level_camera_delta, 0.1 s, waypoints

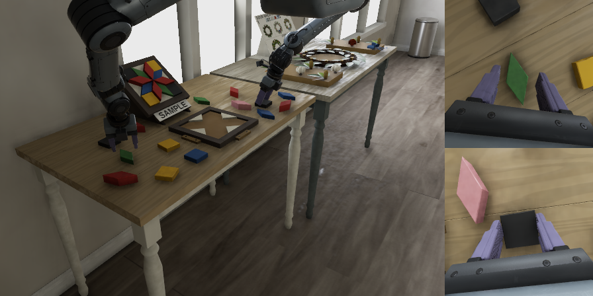R 165 569 1491, -32 92 22, 57 0 82, 56. L -340 550 1046, -11 91 41, 96 0 27, 60. Base. Camera 603, -1 48 88, 100 2 0

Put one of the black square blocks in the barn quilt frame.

R491476480500500500490 L500500500502500501500 B500500501
